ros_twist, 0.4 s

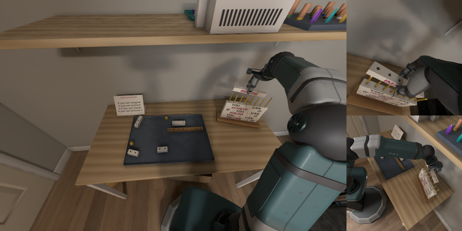R 703 48 1033, 0 5 -100, 100 -2 0, 21, tips 15 26 124, 24 60 125, 6 65 125. Base. Head 26 49. Camera 11 207 1437, 60 28 -75, 43 -90 0

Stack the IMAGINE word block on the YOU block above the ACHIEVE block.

twist: {linear: {x: 0.000, y: 0.000, z: -0.021}, angular: {x: 0.02, y: 0.05, z: -0.03}}
gripper: {position: 0.006}
thumb: {thumb_x: 0.000, thumb_y: 0.000, thumb_z: 0.000}
index: {index_x: 0.000, index_y: 0.000, index_z: 0.000}
middle: {middle_x: 0.000, middle_y: 0.000, middle_z: 0.000}
cmd_vel: {linear: {x: 0.000, y: 0.000}, angular: {z: 0.000}}
head: {pan: 0.00, tilt: 0.00}
